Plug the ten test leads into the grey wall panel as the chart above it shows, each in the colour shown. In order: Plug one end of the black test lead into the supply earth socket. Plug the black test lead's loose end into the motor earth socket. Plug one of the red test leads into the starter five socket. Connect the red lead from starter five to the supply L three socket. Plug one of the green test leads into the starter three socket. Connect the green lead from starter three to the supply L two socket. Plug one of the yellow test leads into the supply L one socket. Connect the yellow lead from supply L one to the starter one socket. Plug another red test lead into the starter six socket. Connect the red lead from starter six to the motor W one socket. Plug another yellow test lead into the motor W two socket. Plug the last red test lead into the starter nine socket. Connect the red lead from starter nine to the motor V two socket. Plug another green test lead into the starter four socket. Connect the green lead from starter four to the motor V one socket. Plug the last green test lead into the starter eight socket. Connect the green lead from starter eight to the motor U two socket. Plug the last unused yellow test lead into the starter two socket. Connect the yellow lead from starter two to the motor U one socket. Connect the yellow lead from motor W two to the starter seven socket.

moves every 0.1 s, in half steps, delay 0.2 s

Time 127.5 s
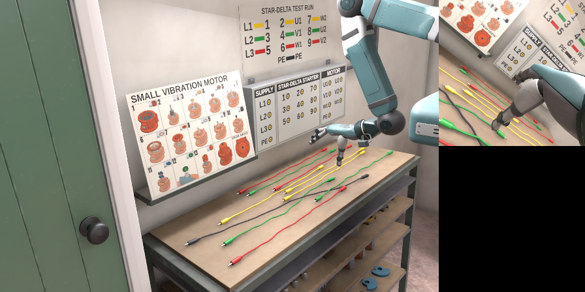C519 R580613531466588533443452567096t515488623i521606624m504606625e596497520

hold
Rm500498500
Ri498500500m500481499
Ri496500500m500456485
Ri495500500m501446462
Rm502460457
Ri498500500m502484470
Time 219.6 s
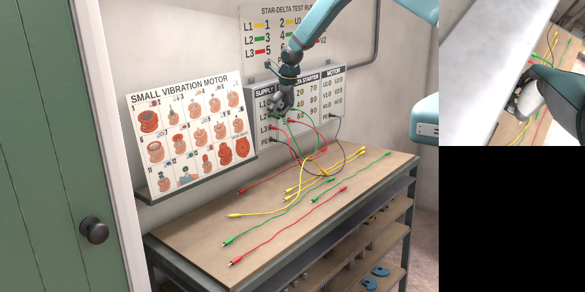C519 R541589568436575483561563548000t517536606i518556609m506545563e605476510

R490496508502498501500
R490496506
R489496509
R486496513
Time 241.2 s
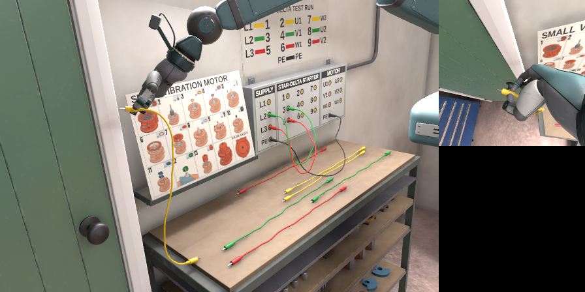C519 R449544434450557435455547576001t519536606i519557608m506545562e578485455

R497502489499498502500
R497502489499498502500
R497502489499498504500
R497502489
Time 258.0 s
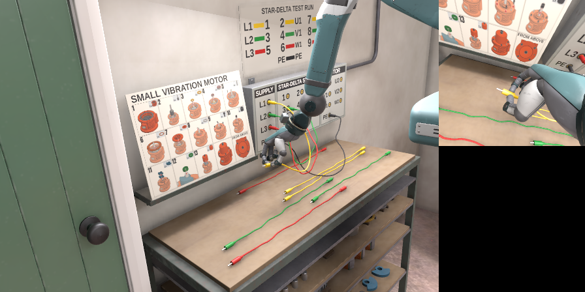C519 R532608511469588465458520588001t518534606i519554608m507545563e592475491

R561418573481544495500
R564426576481546495500
R566436578481548495500
R567446581481548495500
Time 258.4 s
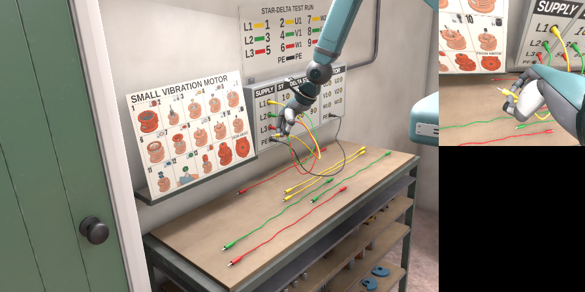C519 R544591525461585464487533593000t518534606i519554608m507545563e608462491

R567456581482548497500
R567466581482548497500
R567474579482550497500
R567482579482550497500
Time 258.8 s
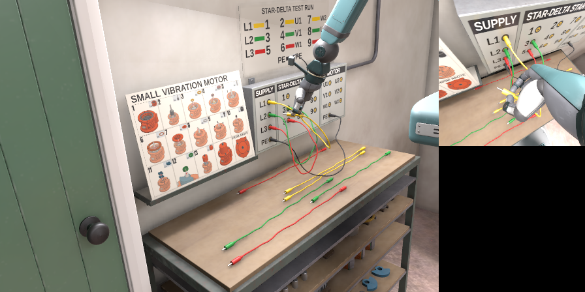C519 R559580543449581470524547585000t518534606i519554608m507545563e619457492

R567486581482550497500
R564488584484550498500
R555490586484546498500
R529498591488536499500
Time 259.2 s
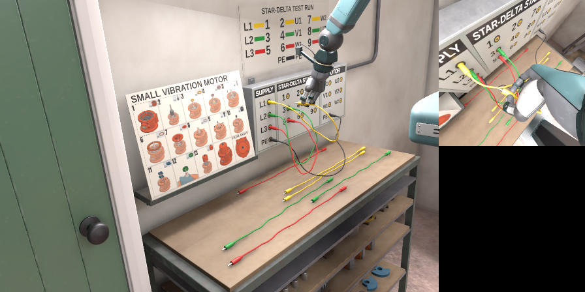C519 R570577557442578478549555567000t518534606i519554608m507545563e624457497

R498504591492524500500
R478508573496512499500
R472506550
R477504531500498500500
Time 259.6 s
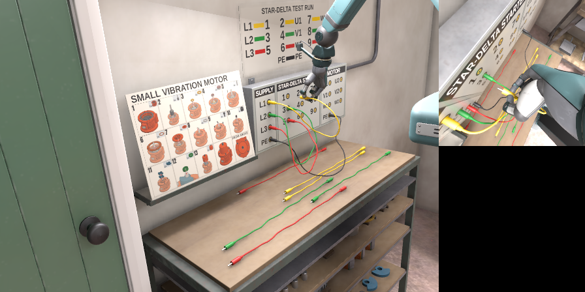C519 R571577575439578484562559552001t518534606i519554608m507545563e622464507

R484502520t501512494i503489493
R491502510t500510495i502490494
R497502503t500506497i502493496
hold
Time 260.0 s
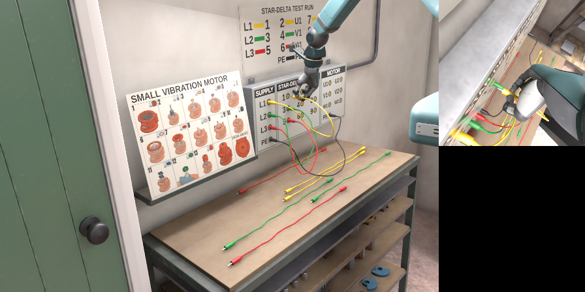C519 R567578580439578484561559553001t518534607i519554608m507545563e620467511

Ri500493496
hold
R498500508499504502500
R494500515499510502500
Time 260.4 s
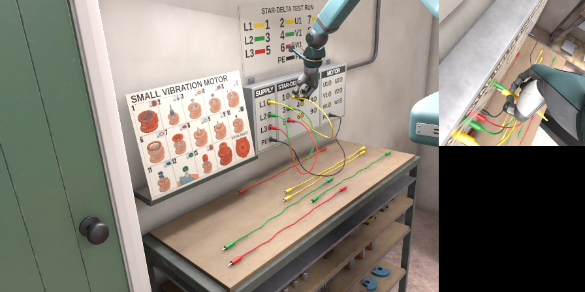C519 R567578580439578484561559553001t517534607i519555608m507545563e620467511

R493500517499510502500
R495500511
R496500507
R497498503
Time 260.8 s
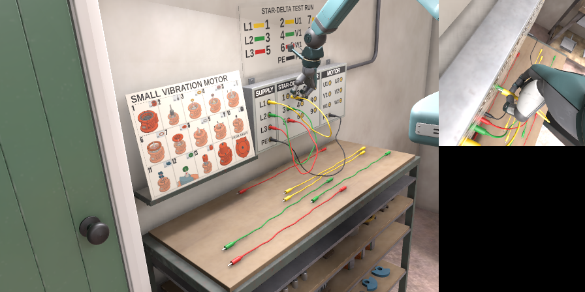C519 R566578583438577487563560549001t517534607i519555608m507545563e619468512

R497498503
R495498503
R495498503
R495498503
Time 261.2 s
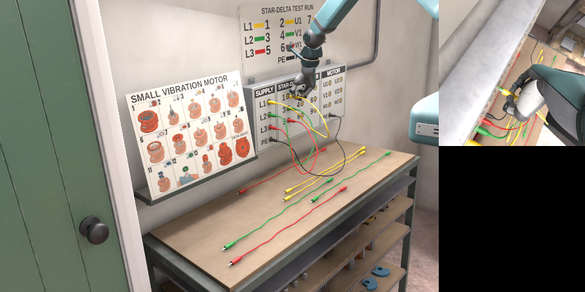C519 R565578584438577487563560549001t517534607i519555608m507545563e619469512

R495500503
Rt501507496i502492495
Rt501509496i502491495
Rt501510495i502490494
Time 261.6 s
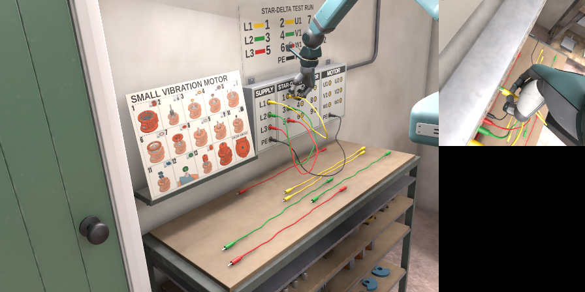C519 R564578584437577487563560549001t517534607i519555608m507545563e618469513

Rt501511494i502488492
Rt502515492i503485490m500500501
Rt503523485i505478483
R496500505t504526482i506476480
